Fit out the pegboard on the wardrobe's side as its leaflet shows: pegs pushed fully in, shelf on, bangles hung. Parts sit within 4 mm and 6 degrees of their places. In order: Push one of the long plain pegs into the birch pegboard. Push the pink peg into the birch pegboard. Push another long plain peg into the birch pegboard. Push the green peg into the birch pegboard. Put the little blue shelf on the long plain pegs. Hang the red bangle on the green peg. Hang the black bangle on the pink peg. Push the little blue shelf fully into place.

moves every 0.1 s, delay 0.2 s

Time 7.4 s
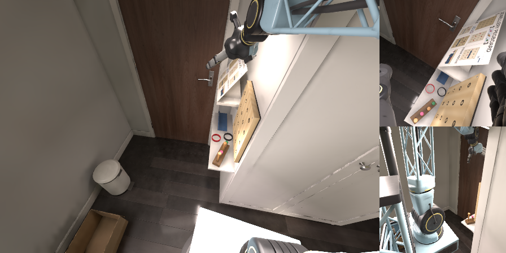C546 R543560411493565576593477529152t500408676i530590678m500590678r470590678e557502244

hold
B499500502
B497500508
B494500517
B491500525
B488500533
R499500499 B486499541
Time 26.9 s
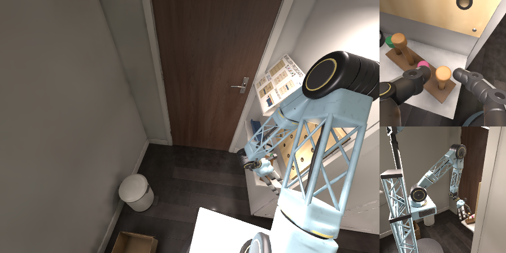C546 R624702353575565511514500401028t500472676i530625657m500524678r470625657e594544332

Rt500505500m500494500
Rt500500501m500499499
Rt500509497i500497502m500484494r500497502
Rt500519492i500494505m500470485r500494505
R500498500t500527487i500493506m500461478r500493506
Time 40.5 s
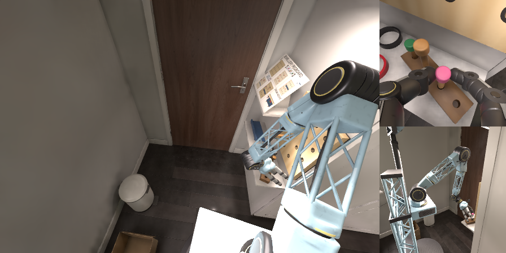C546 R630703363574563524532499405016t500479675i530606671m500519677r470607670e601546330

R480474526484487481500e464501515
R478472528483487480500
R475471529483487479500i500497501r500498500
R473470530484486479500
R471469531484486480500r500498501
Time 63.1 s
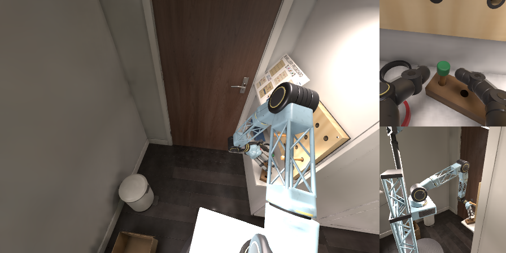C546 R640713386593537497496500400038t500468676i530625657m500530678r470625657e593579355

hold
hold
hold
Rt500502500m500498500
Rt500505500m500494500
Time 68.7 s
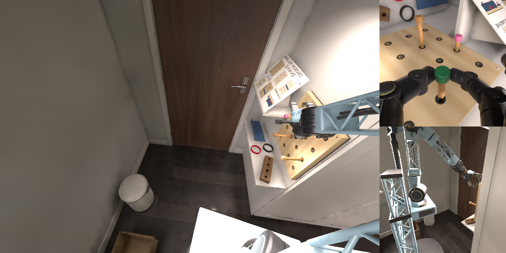C546 R629620371544566561507430571016t500478675i530595676m500518677r470597676e558502248

hold
R502501500500501500500
R503501500500502500500
R503501501
R503500501500501500500
R505500499
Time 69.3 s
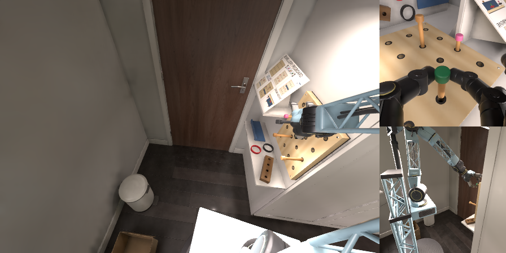C546 R630620371545566560509430571016t500478675i530595676m500518677r470597676e558502249

R506500499
R506500499
R506500499
R506500499
R506500499
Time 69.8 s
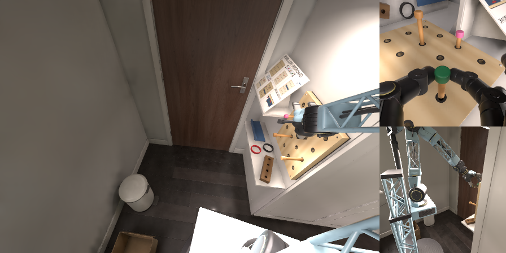C546 R633620371545566560509430571016t500478675i530595676m500518677r470597676e559502250

R506500499
R506500499
R506500499
R505500499
R505500499
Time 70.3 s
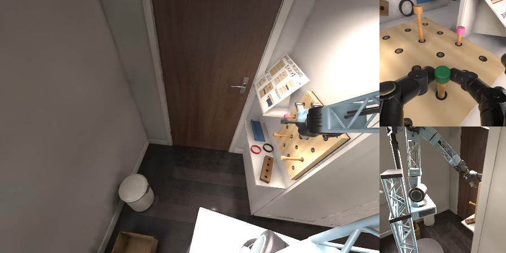C546 R636620371545566560509430571016t500478675i530595676m500518677r470597676e560502250

R506499499
R506500499
R506500499
R506500499
R506500499
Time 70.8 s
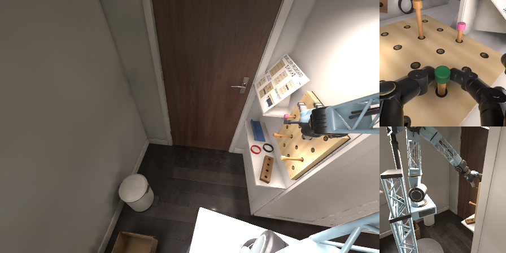C546 R639620370545566560509430571016t500478675i530595676m500518677r470597676e561502251

R505500499
R504499499
R500500500
R500500500
hold
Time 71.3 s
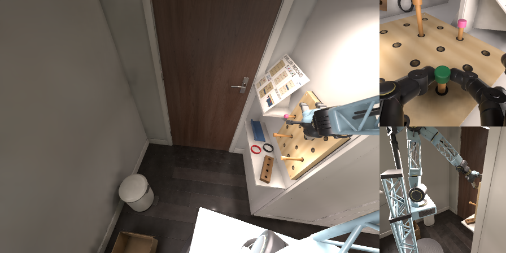C546 R641620370545566560509430571016t500478675i530595676m500518677r470597676e562502251

hold
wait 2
Rt500521491m500470486r500499500
Rt500516495i500499501m500473490
Rt500491506i500498501m500501503r500497501
Rt500457509i500497502m500541508r500496502
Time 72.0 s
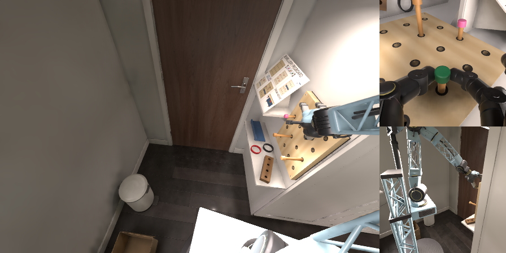C546 R641620370545566560509430571016t500478675i530595676m500518677r470596676e562502251

Rt500444505i500496502m500559504r500495502
Rt500444497i500497501m500553499
Rt500461492m500530496
Rt500478492m500522493
Rt500490496m500515495
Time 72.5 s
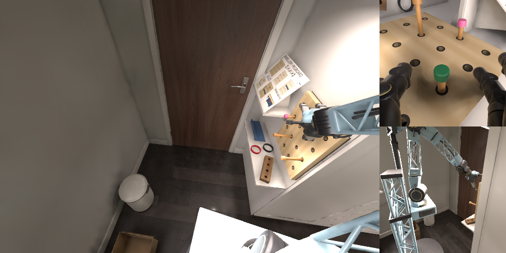C546 R641620370546566560509430571133t500419680i530590678m500575683r470591678e562502251

R499500500t500495497i500499500m500508496r500499500
R490500501t500501499i500495500m500499499r500495500
R478500503t500505499i500492500m500493500r500492500
R468506511501504501500t500509500i500490500m500491500r500490500
R464516520501508502500t500510500i500490500m500490500r500490500
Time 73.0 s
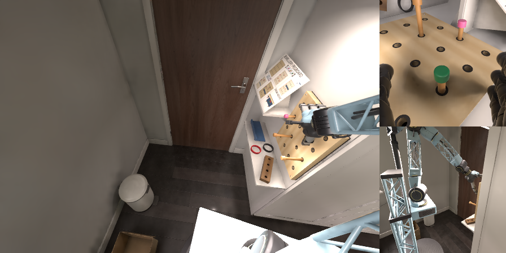C546 R638620370546566560509430571152t500411676i530587678m500586678r470587678e560502250

R467527529500512503500t500509500i500490500m500490500r500490500
R471532534501514504500t500507500i500490500m500489500r500490500
R474534536501515504500t500506500i500490500m500489500r500489500
R477534536501514504500t500506500i500489500m500489500r500489500
R478534535501514504500t500507500i500489500m500489500r500489500
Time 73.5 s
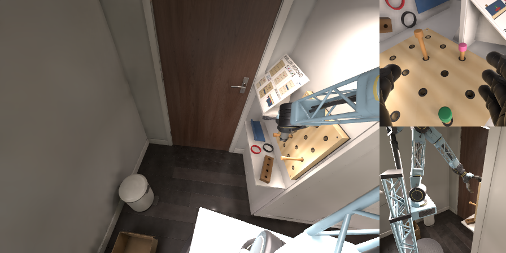C546 R620634385553568550528429565120t500425677i530569678m500568678r470569678e570505269

R479534535502513504500t500508499i500489500m500489500r500489500
R480534536502513504500t500508499i500489500m500489500r500489500
R480535537501513503500t500509499i500489500m500489500r500489500
R480536537501513503500t500509500i500488500m500489500r500489500
R480537538501513504500t500510500i500488500m500488500r500488500
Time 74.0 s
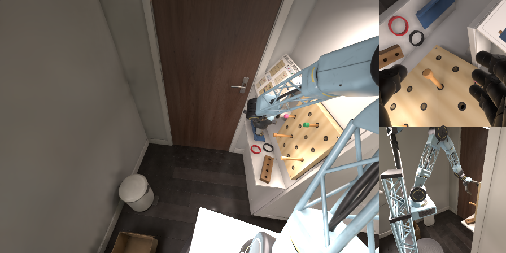C546 R610650402559571539547431555096t500434676i530554678m500553678r470554678e579517301

R481538539502512504500t500511500i500488500m500488500r500488500
R483539540502512503500t500511500i500488500m500488500r500488500
R486540541502513503500t500510500i500488500m500488500r500488500
R491540541502514504500t500510500i500489500m500494500r500489500
R497541540502514505500t500511500i500494500m500494500r500494500
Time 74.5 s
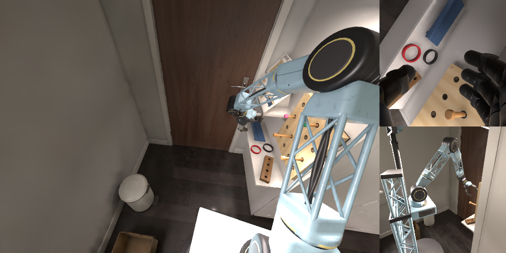C546 R600670422562574525563434540065t500448676i530537678m500536679r470537678e581538330

R505542539502514505500t500512500i500496500m500496500r500496500
R513541538502515504500t500512500
R522539536502515504500t500512500
R529537533502515504500t500504499i500497499m500496499r500497499
R536535529503514504500t500501500i500499500m500499500r500499500
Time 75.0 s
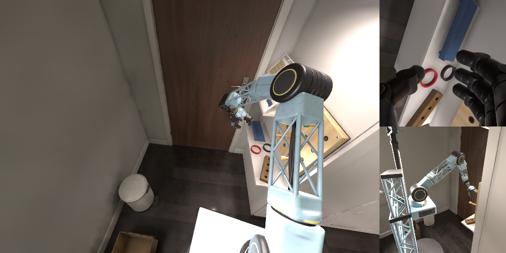C546 R601692442560579509577439519042t500463676i530528678m500528678r470528678e584566351

R541532526503513504500t500503500
R546528523503512504500t500507498i500498499m500498499r500498499
R545524519502511503500t500501500i500501500m500501500r500501500
R537518513502508502500t500501500r500501500
R526511509502505501500t500500501
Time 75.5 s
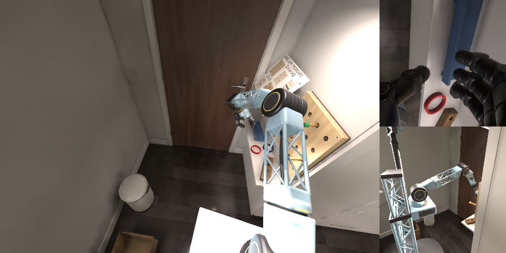C546 R621710456555584496584445496032t500470675i530526678m500526678r470526678e593594361

R514504504
R505501501501500500500
hold
hold
hold
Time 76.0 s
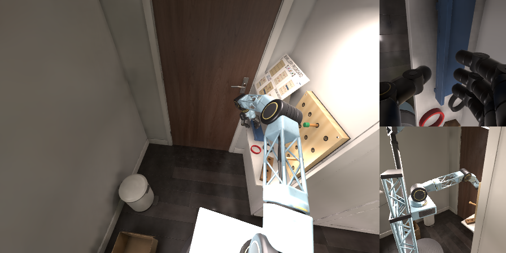C546 R630714459553585494584447490033t500470676i530527678m500527678r470527678e596600361

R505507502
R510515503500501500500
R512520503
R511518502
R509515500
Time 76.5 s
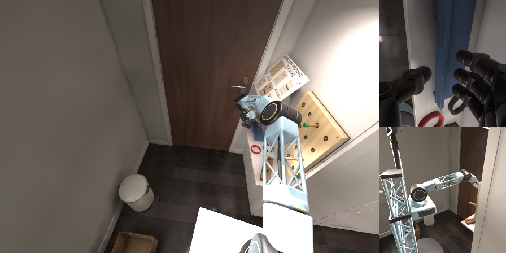C546 R633719460553585493584447489033t500470676i530527678m500527678r470527678e597606362

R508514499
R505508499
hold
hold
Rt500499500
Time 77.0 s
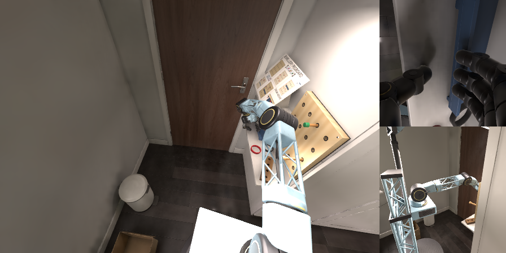C546 R637725460553585493584447489033t500471676i530527678m500527678r470527678e598611363

R500499500499500499500
R501491501499500496500
R503483502499500492500
R510485502499501492500
R517494502499501493500
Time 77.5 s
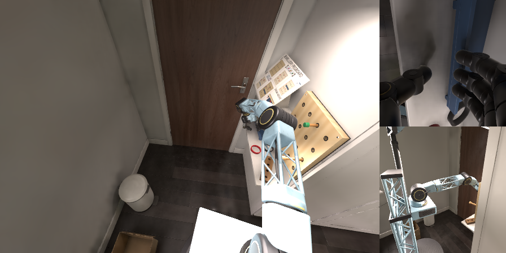C546 R637721460557582492581442490033t500470676i530527678m500527678r470527678e596610363

R518505500
R514510499
R511512498500500499500
R509512499
R505508499
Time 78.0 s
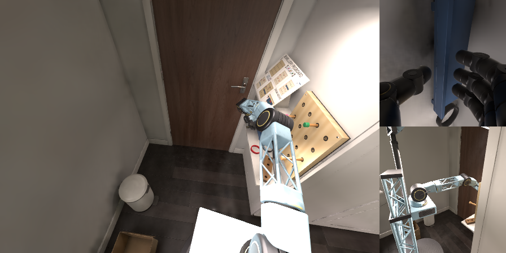C546 R645723460562578491577437489034t500470676i530527678m500527678r470527678e596615364

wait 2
R500501500t500500501i500498500m500498500r500499500
Rt500503501i500495500m500495500r500495500
Rt500504501
Rt500504500i500495500m500495500r500495500
Rt500505500i500495500m500495500r500495500
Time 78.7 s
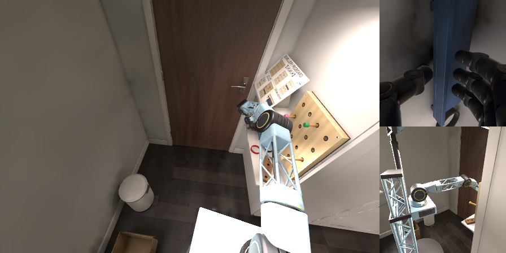C546 R647725460563578491577437489027t500474676i530525678m500525678r470525678e596617364

Rt500505500i500495500m500495500r500495500
Rt500505500i500495500m500495500r500495500
Rt500502500i500495500m500495500r500495500
Rt500499500i500495500m500495500r500495500
Ri500495500m500499500r500499500
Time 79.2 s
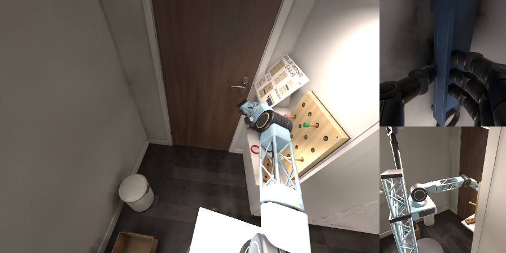C546 R647725460563577491577437489014t500480676i530517678m500517678r470517678e596617364

Rt500510496i500496498m500496498r500496498
Rt500521491i500492496m500491496r500492496
R499498500t500529486i500488494m500487494r500487494
R495490500t500524489m500487495
R489480499t500520491i500488495m500487495r500487495
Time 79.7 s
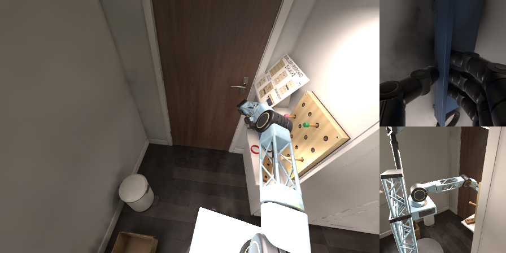C546 R646725460562578491577437489004t500487673i530513677m500513677r470514677e596617364

R484471490500500501500
R480466479500500502500
R477465468500500503500e518441480
R473466462500500504500e521442476
R470468460500500505500e513443475
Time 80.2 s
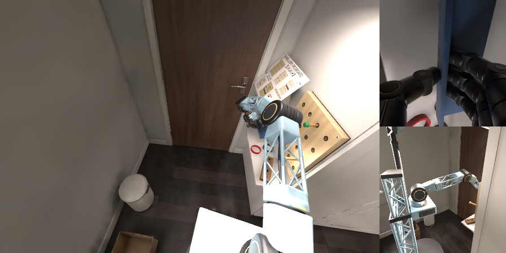C546 R637711453561579492578439490003t500486674i530513677m500513677r470513677e599595359

R465468460500501504500
R461469461499501504500
R460469463499501504500
R460470464499501504500
R458471465499501503500
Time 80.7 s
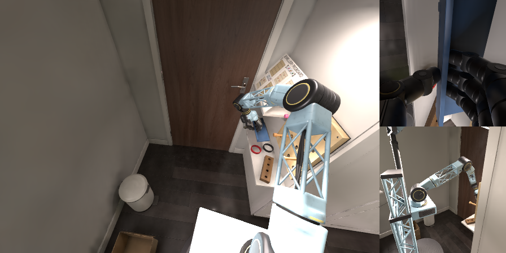C546 R617693430555583494583445489003t500486674i530513677m500513677r470513677e601567346

R457471466499500503500
R457471466499500503500
R462469463499501503500
R467468460499501504500
R477466455500501504500
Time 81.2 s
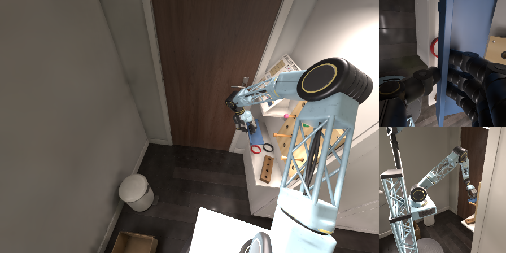C546 R597679414551586494585448489003t500486674i530513677m500513677r470513677e595547334

R488465452500500504500
R504465451499500505500
R518467453499501505500
R531471456499501504500
R536475460499501503500
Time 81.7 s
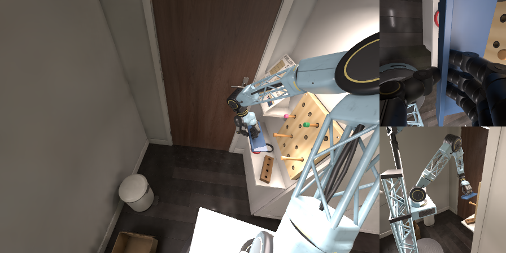C546 R596661387544589495589455489003t500486674i530513677m500513677r470513677e594526309

R535482469499500503500
R528487479
R516493490
R506497497
hold
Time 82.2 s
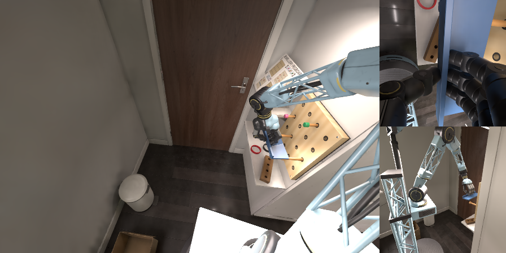C546 R609653375541591495590458490003t500486674i530513677m500513677r470513677e595516291

hold
R510500498500501501500
R521501496500501502500
R532502495500501503500
R535503495500500503500
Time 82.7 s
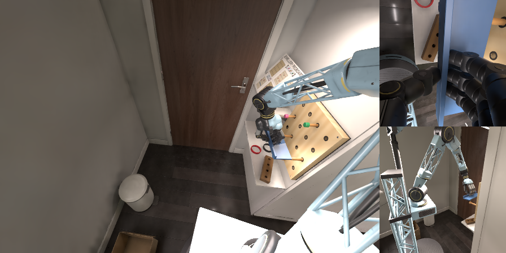C546 R615654374540592494591460489003t500486674i530513677m500513677r470513677e596517290

R533502496500500502500
R529502496501500502500
R522503497501500502500
R516505497501500503500
R509507499501500503500
